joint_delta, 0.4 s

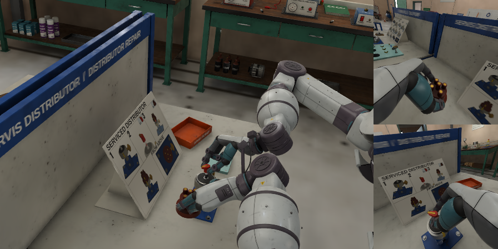R joints 134 44 -94 138 42 -97 154, 671 -52 169, 49 44 -75, 67 -74 1, 6, tips 22 39 153, 24 76 155, 9 55 81. L joints 121 56 -74 140 43 -104 145, 676 178 207, 57 -35 -74, -52 -86 1, 33, tips 24 -20 153, 24 -90 155, 9 -56 79. Torso joints 287. Camera 505 1035 1005, 19 -83 -53, -96 -27 8

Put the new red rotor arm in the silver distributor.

R491498496500488500503494t501505499i500495499m500500500 L500500500500500500500485t503464491i504535489m500500500
